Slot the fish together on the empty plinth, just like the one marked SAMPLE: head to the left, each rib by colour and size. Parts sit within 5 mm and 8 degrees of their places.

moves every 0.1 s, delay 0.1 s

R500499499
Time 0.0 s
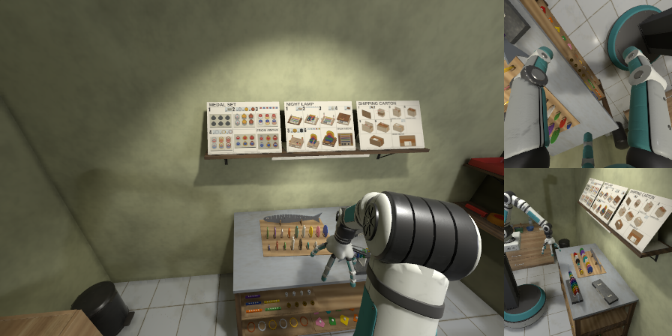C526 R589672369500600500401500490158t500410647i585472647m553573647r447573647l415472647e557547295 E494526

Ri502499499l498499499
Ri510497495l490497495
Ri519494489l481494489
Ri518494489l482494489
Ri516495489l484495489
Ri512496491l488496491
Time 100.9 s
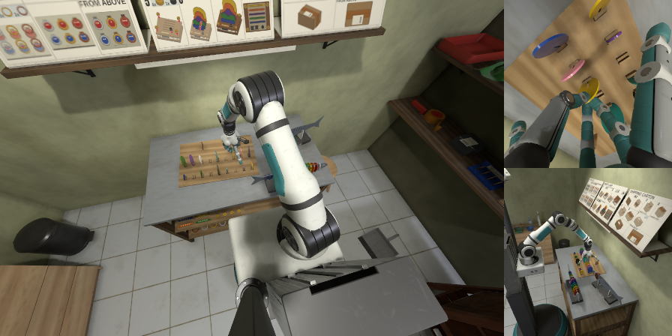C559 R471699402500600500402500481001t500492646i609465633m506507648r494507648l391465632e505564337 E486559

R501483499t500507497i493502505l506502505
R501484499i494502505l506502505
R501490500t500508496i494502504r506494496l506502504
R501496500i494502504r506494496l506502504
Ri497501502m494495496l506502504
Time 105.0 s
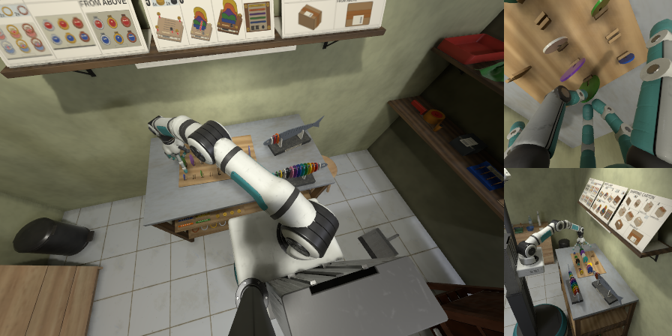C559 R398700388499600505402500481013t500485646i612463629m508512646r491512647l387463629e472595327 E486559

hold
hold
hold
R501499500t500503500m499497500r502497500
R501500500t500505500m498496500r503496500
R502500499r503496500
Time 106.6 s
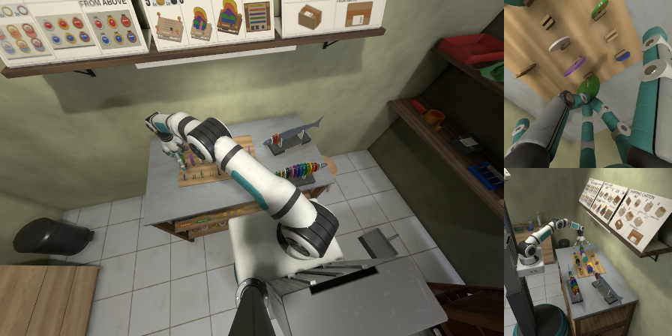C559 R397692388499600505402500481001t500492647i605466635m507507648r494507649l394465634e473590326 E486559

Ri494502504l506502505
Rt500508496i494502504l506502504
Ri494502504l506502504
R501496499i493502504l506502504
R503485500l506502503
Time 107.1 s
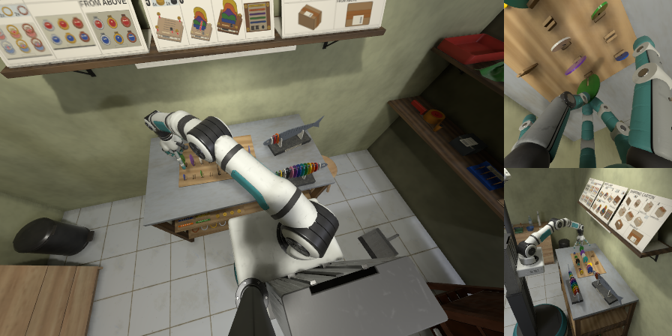C559 R398691388499600505402500481001t500492647i596469642m507507648r494506649l402468641e473589326 E486559

R507473501
R516464503i496501502
R526460505500499500500l504501502
R537463508500498500500
R544469509500497500500
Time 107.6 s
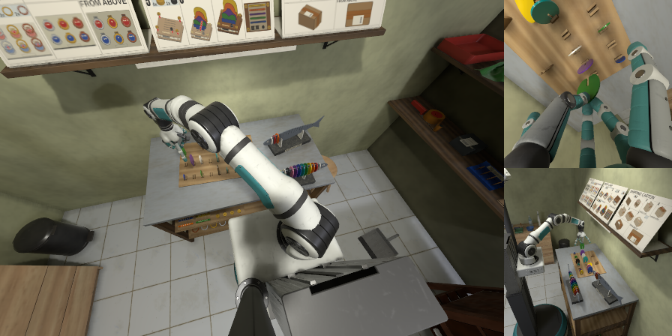C559 R408674391498600505402499480001t500492647i591470645m507507648r494506649l409470644e481573325 E486559

R548476511500496501500i498501501l502501501
R550481511500496501500
R552485512500497500500
R552487512499497500500
R553490512499497500500
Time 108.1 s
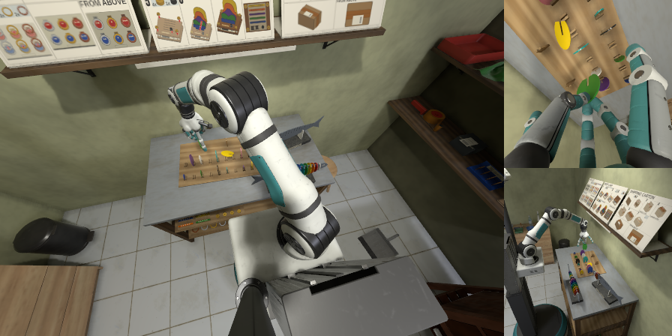C559 R435664397496600505404498473001t500492647i589471645m507507648r494506649l411471645e497556324 E486559

R554492512500497500500
R554494512500496500500
R554496512500496500500
R553497512500497500500
R553497512500497500500
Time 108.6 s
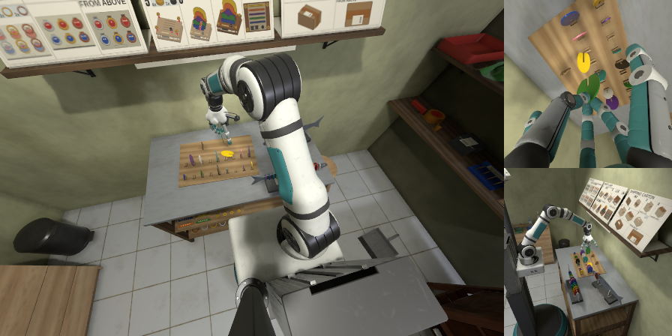C559 R464661405495600504406497467001t500492647i589471645m507507648r494506649l411471645e511549324 E486559

R554498512500497501500
R554499512500497501500m494495496r507491494
R554499512500497500500
R553499512500497500500
R553499512500496500500
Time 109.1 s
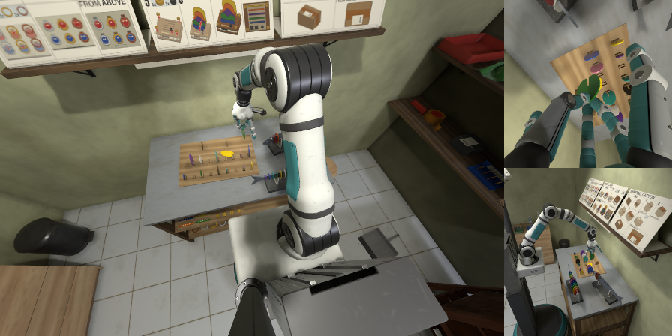C559 R493661412493600504408495461001t500492647i589471645m507507648r494506649l411471645e523546326 E486559

R554500512500496500500
R554500512500497500500
R554500512500497500500
R553500512500498500500
R553500512500499500500
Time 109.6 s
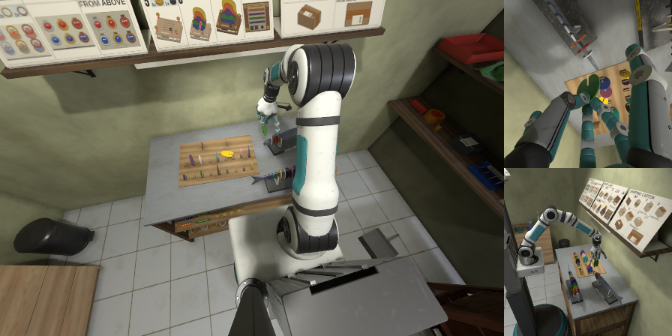C559 R523662419492600503411494456001t500492647i589471645m507507648r494506649l411471645e534548329 E486559

R551500512
R547501511
R538501508
R528502505
R515504502
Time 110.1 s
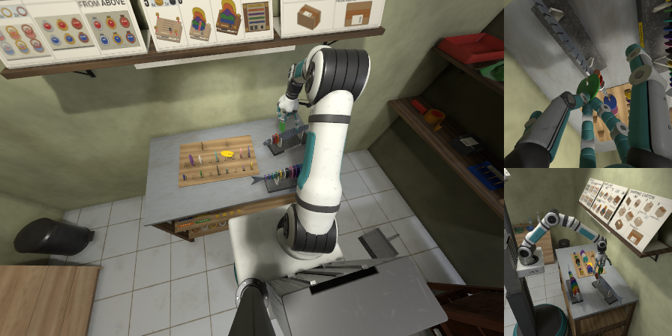C559 R545663425492600502411494455001t500492647i589471645m507507648r495506649l411471645e543551334 E486559

R504505500
R500505499
R500503499
hold
hold
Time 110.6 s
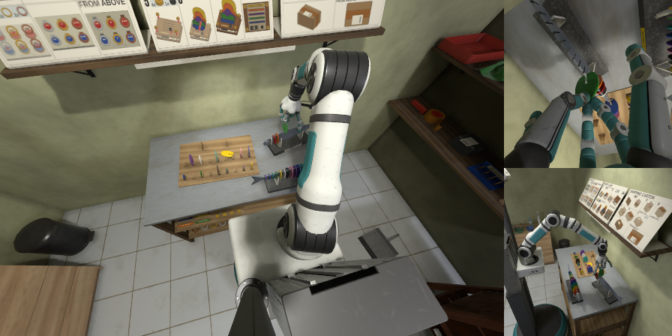C559 R546665425492600503411494455001t500492647i589471645m507507648r494506649l411471645e544552335 E486559

R500499499
hold
hold
hold
hold
R500499499
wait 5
R500498499499499503500
R500497499498497505500
R501497500497497505500
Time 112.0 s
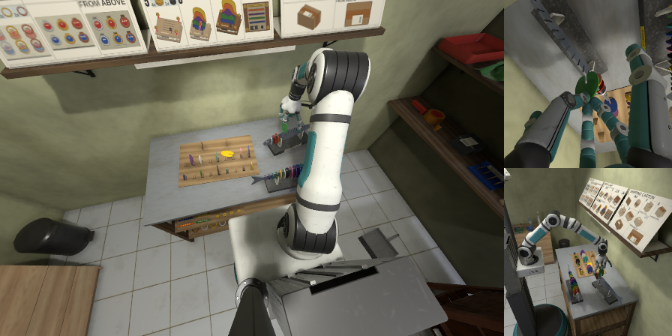C559 R546665425488599501412490453001t500492647i589471645m507507648r494506649l411471645e544553335 E486559

R501499499497497504500
R500508499498498503500
R500517499
R501518499
R501514499t500507496m494494495r506490493
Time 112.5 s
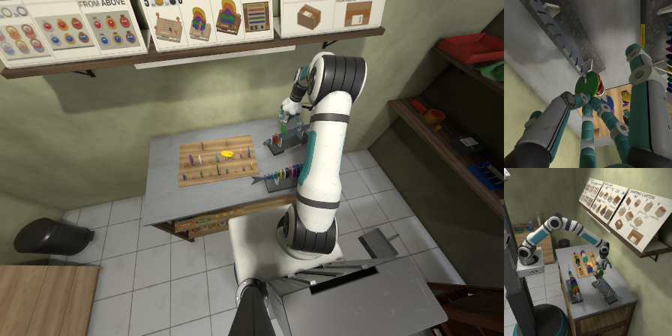C559 R546671425484599497414485451001t500492647i589471645m507507648r494506649l411471645e546557339 E486559

R500509499
R500507499
R500506499
R500506499
R500505499
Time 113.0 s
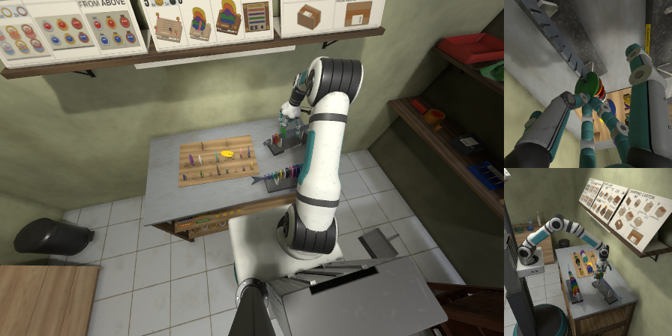C559 R546675425484599497414485452001t500492647i589471645m506506647r494506648l411471645e546559341 E486559

R500503499
hold
hold
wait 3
R500505499
R500511498500499500500
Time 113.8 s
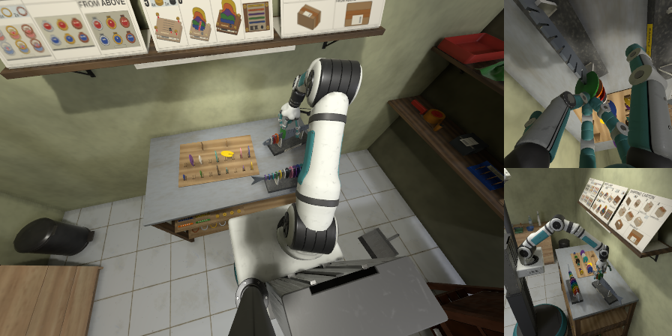C559 R546677425484599497414485452001t500492647i589471645m506506647r494506648l411471645e546560341 E486559

R500515498
R500515499r507492494
R500510499
R500504499
hold
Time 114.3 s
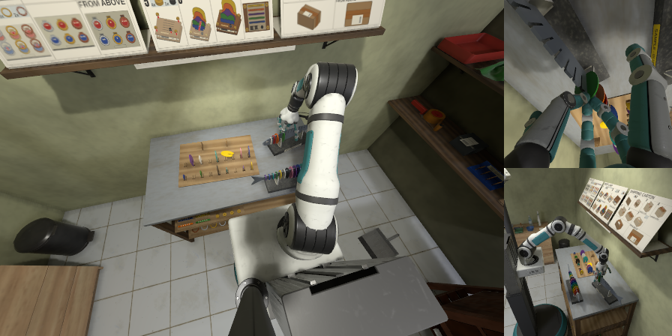C559 R546684425484599497414485451001t500492647i589471645m507507647r494506648l411471645e546563344 E486559

hold
R500500499t500506497m496496497r505493496
Rt500502499m499499499r502498499
Rt500499500m500501500r500500499
Rr500501499
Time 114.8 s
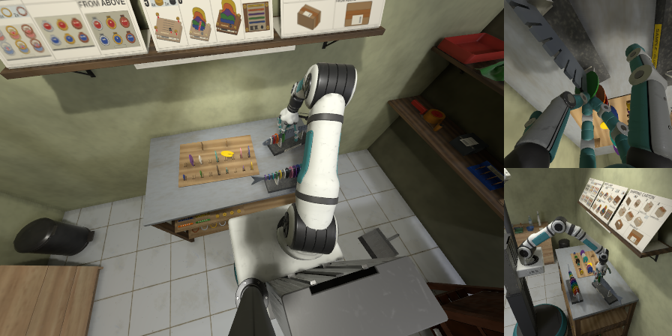C559 R546684425484599497414485451003t500491648i589471645m507507648r494507649l411471645e546563344 E486559

Rt500499500m500501500r499501499
R501498499t500499500m500501500
R501494499t500497499m502502499r498502499
R500491499t500494499i508497496m502504499r497505499l492497496
R500490499t500496499i513496492r498505499l485495491
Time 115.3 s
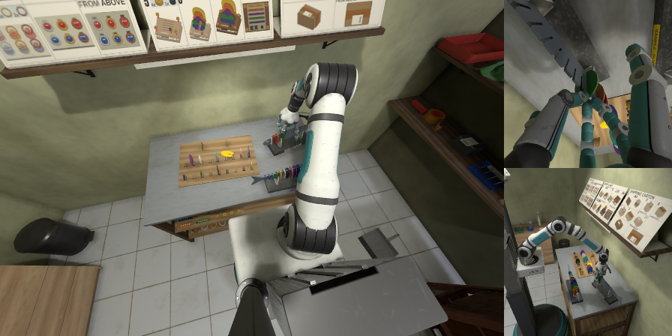C559 R546682425484599497414485451008t500487647i590471645m509509647r492509647l410471645e546562343 E486559

R498490498t500498500i517495489m500503500r499503500l485495491
R488490496i515495489r500501500l487496491
R475491492i511496492l490497492
R463493489501502499500i507498494l493498493
R456495487501504498500l495498495
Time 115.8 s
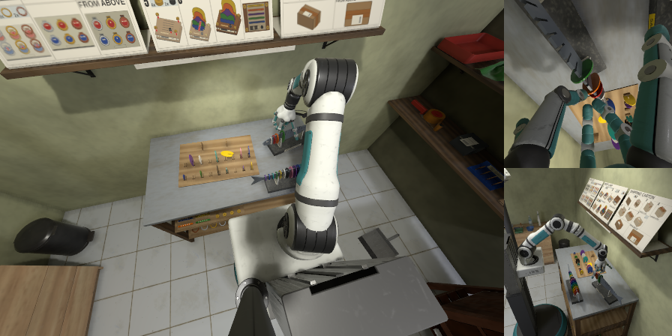C559 R536678422485599498414486452013t500485647i610464631m509512647r491512647l391465632e541557339 E486559

R452497485501505498500i502499498
R451498485502505498500
R451499485502506498500
R452499485502506499500
R452499486502505499500
